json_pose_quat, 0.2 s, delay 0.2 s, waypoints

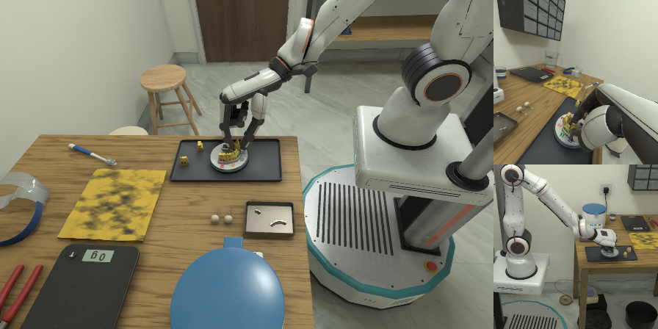R 507 199 59, 8 44 -90, 95 23 20, 0, tips 19 53 176, 24 84 178, 9 62 95, -14 59 85, -31 58 77. Base. Camera 355 658 528, 18 -63 -76, -97 -22 -5
{"arm": {"position": [0.507, 0.199, 0.059], "rotation": [0.101, -0.586, -0.777, -0.205], "gripper": 0.000, "thumb": [0.019, 0.053, 0.176], "index": [0.024, 0.084, 0.178], "middle": [0.009, 0.062, 0.095], "ring": [-0.014, 0.059, 0.085], "little": [-0.031, 0.058, 0.077]}, "base": [0.000, 0.000, 0.000]}

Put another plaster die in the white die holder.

{"arm": {"position": [0.506, 0.199, 0.048], "rotation": [0.100, -0.587, -0.777, -0.203], "gripper": 0.001, "thumb": [0.020, 0.057, 0.175], "index": [0.025, 0.080, 0.177], "middle": [0.008, 0.062, 0.096], "ring": [-0.014, 0.059, 0.086], "little": [-0.030, 0.057, 0.078]}}
